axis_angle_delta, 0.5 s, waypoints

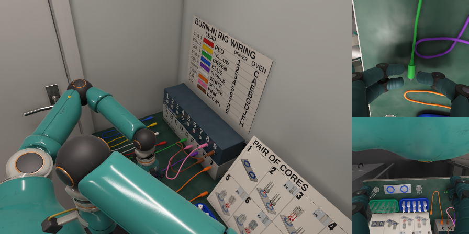R 197 -63 326, 0 0 -100, 0 100 0, 126, tips 0 -75 146, 12 74 147, -12 74 147. L 411 178 23, -2 -13 -99, 100 9 -3, 17, tips 0 18 129, 12 -17 130, -12 -17 130. Base. Camera 169 -317 840, 43 63 -64, 85 -52 6

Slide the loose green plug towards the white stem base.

right position: 0.0 0.0 0.0
left position: 0.1 -0.1 -2.7; rotation: -0.44 -0.89 0.14 0.1; gripper: 1.7; thumb: 0.0 0.0 0.0; index: 0.0 0.0 0.0; middle: 0.0 -0.1 0.0
base: 0.0 0.0 0.0
